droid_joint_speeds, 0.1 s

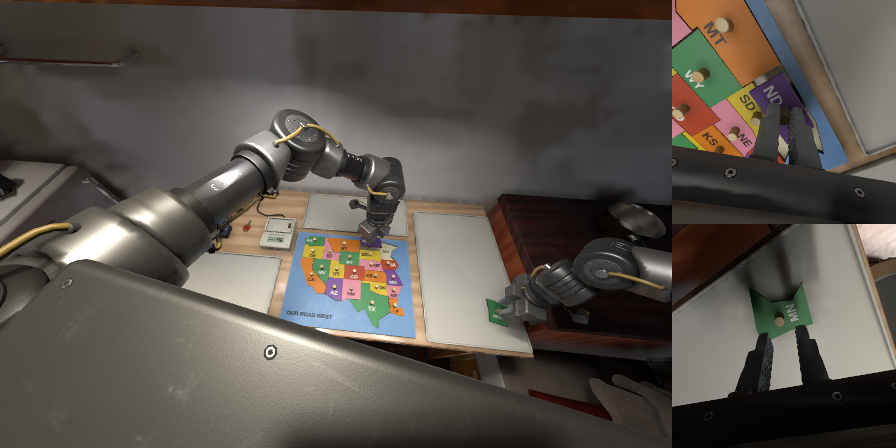R joints 82 57 -121 109 -55 -15 56, 400 -404 63, -1 0 -100, -99 14 1, 24. L joints 81 -6 -119 67 -60 3 43, 520 4 61, 0 0 -100, 83 -55 0, 10. Torso joints 807. Base. Camera 118 18 730, 53 15 -83, 27 -96 0

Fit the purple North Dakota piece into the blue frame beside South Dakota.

[-0.03, 0.02, 0.00, -0.06, 0.04, 0.01, -0.07, 0.78, 0.00, 0.00, 0.00, 0.00, 0.00, 0.00, 0.01, 1.00, 0.000, 0.000, 0.000, 0.00]
